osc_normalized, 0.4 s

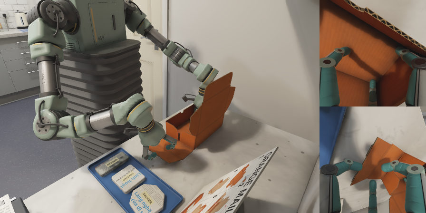R 459 -180 41, 11 41 -90, 24 87 43, 47, tips 0 -34 133, 26 15 133, -26 15 133. L 533 100 17, 0 -1 -100, -69 72 -1, 117, tips 0 67 147, 57 -33 147, -58 -33 146. Base. Camera 727 -672 538, -42 76 -49, 88 48 -1

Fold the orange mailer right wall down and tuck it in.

[0.061, 0.230, 0.231, -0.034, 0.001, -0.007, 0.42, 0.000, 0.016, -0.006, 0.000, 0.000, 0.000, 0.000, 0.000, 0.000, 0.000, 0.000, 0.000, 0.000, 0.000, 0.000, -0.65, 0.000, 0.000, 0.000, 0.000, 0.000, 0.000, 0.000, 0.000, 0.000, 0.000, 0.000, 0.000]
